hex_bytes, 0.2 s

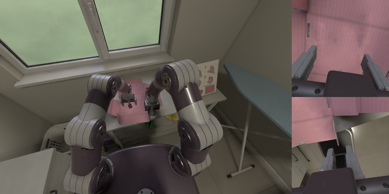R 39 652 365, 1 100 -7, 99 0 13, 24. L -135 708 486, -2 99 14, 99 0 12, 94. Base. Camera 758, 0 78 62, 100 0 0

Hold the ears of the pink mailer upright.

7F57FA828800800800BE87FA80482F80D7FA80000C800800800
